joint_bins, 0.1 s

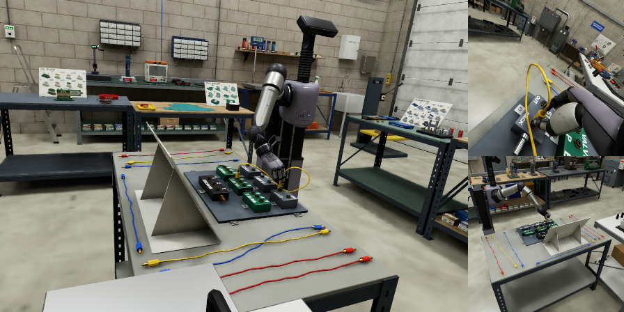R joints 120 17 -21 83 -92 43 82, 568 -286 84, 2 33 -95, 99 14 6, 2, tips 13 29 104, 13 50 105, 6 37 53, -8 36 47. Torso joints 827. Base. Camera 1603 -760 503, -92 26 -29, 24 97 8

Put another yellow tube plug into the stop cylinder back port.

129 126 128 130 131 125 124 0 128 128 128 128 127 128 128 128 128 128 128 128 128 128 128 128
